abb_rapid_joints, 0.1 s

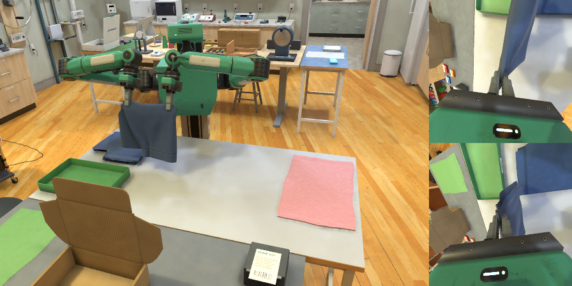R joints 122 53 -88 126 -85 100 -3, 484 -235 312, 42 -12 -90, -87 23 -44, 8. L joints 113 18 -83 103 89 -90 -19, 544 -37 313, 43 -11 -90, -86 24 -44, 7. Torso joints 529. Base. Camera 1886 219 854, -88 -4 -47, -3 100 -3
T_ROB_R: MoveAbsJ [121.5,52.7,-87.7,125.9,-85.0,100.4,-3.1], vmax, fine, tool0;
T_ROB_R: g_MoveTo 7.9;
T_ROB_L: MoveAbsJ [112.7,17.7,-82.7,103.4,89.4,-90.4,-18.6], vmax, fine, tool0;
T_ROB_L: g_MoveTo 7.1;
Set_torso [528.8];
Set_base [0.0,0.0,0.0];

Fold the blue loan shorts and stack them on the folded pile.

T_ROB_R: MoveAbsJ [121.9,59.4,-86.9,128.4,-87.5,101.7,-7.5], vmax, fine, tool0;
T_ROB_R: g_MoveTo 5.5;
T_ROB_L: MoveAbsJ [113.3,12.3,-82.6,101.4,86.8,-89.6,-15.0], vmax, fine, tool0;
T_ROB_L: g_MoveTo 6.3;
